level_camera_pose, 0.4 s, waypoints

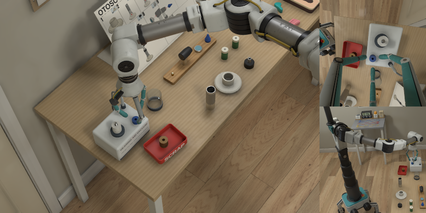R -166 1446 984, 0 100 0, -46 0 89, 45, tips 0 -29 200, 25 14 199, -25 15 199. Base. Camera 2350, -5 82 57, 100 6 0
R459861496500600500454500589045t500500500i500500500m500500500 B500500500

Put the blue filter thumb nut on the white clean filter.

R459868496500600500454500589031t500508500i494497500m506496500
